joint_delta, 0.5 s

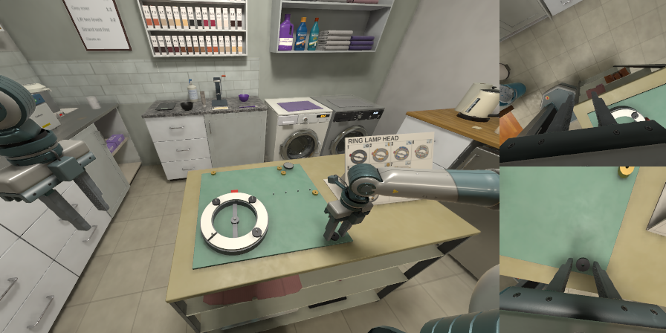R joints 96 81 -110 135 -99 79 55, 385 -404 863, 0 0 -100, 0 -100 0, 50. L joints 116 55 -95 123 -69 95 -41, 471 272 1091, 0 0 -100, 94 -34 0, 44. Torso joints 677. Base. Camera 139 -23 1417, 78 -21 -60, -26 -97 0

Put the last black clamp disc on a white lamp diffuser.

R505503505503505506499473 B500500500
